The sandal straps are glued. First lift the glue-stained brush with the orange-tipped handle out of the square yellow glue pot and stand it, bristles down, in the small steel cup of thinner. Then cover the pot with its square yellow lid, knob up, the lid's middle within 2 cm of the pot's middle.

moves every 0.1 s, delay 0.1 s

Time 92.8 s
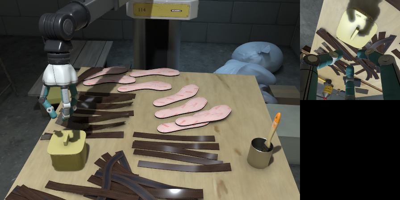C535 R435629419498595469600502499033t500476646i522512647m479512646e445570462

hold
hold
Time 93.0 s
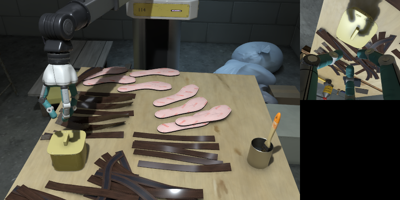C535 R435629419498595469600502499033t500476646i522512647m479512646e445570462

hold
hold
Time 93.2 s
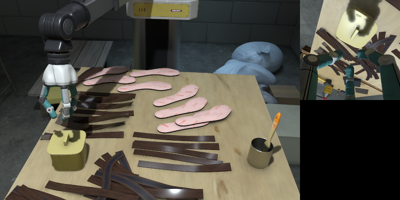C535 R435629419498595469600502499033t500476646i522512647m479512646e445570462

hold
hold
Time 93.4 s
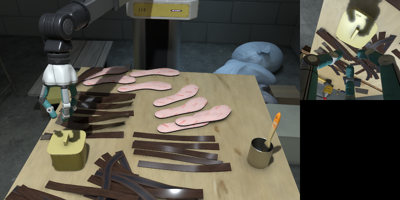C535 R435629419498595469600502499033t500476646i522512647m479512646e445570462

hold
hold
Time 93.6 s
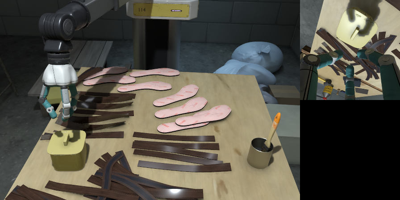C535 R435629419498595469600502499033t500476646i522512647m479512646e445570462

hold
hold
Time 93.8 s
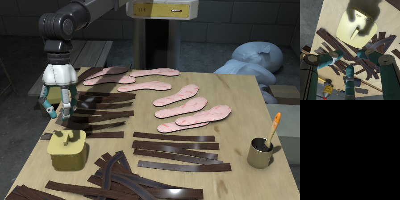C535 R435629419498595469600502499033t500476646i522512647m479512646e445570462

done
